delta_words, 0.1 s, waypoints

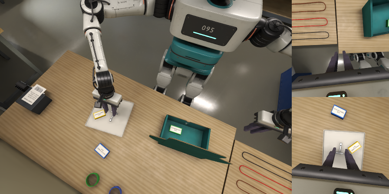R -172 725 245, -8 98 -19, -93 0 36, 38. L 534 669 140, 0 100 0, -93 0 37, 20. Base. Camera 809, 3 91 42, 100 -3 0

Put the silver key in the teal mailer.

R down 14 near 1 tipaway 0 L left 1 tipaway 0 B500500500
